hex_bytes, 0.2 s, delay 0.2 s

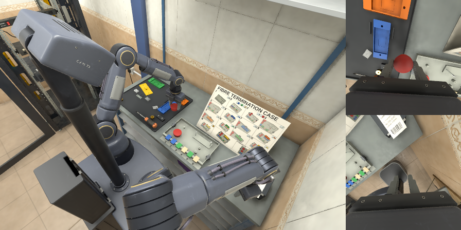R 244 651 203, 0 100 0, 28 0 -96, 26. L 30 795 762, -1 100 0, 82 1 -58, 52. Base. Camera 902, 2 76 65, 100 -2 0

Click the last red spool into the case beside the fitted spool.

802805802800800800C3E71E9DD8497ED7FC7D39BA800800800
